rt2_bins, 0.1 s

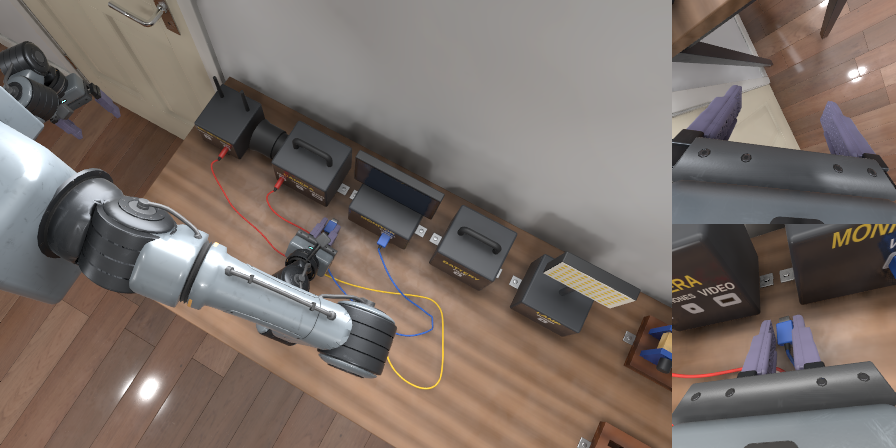R 309 -381 906, 83 3 -56, 0 -100 -6, 23. L 253 206 957, 4 -33 -94, -79 57 -23, 94. Base. Camera 20 -575 2110, 24 15 -96, 50 -87 -1

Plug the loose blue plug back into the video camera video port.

0 128 128 127 124 128 128 201 128 128 128 128 128 128 0 128 128 128
